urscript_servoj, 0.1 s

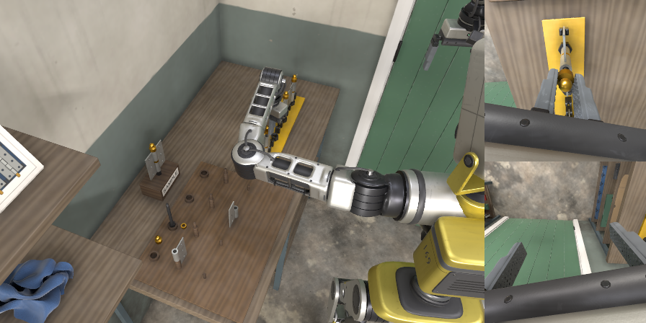R joints 151 -1 -126 60 -23 101 -134, 403 -4 478, 0 0 -100, 0 100 0, 110. L joints 67 73 -57 87 -98 100 159, 431 466 168, 0 1 -100, 53 85 1, 21. Torso joints 427. Base. Camera -503 453 1082, 65 7 -76, 11 -99 0
servoj([2.6400, -0.0206, -2.2043, 1.0424, -0.3936, 1.7549, -2.3401]) # right
rq_move(0) # right
servoj([1.1629, 1.2751, -0.9966, 1.5218, -1.7031, 1.7463, 2.7815]) # left
rq_move(207) # left
set_torso([0.427])
set_base([0.000, 0.000, 0.0000])

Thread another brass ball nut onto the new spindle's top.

servoj([1.1428, 1.2780, -1.0026, 1.5207, -1.7059, 1.7208, 2.7777]) # left
rq_move(255) # left
set_base([0.000, 0.000, -0.0001])
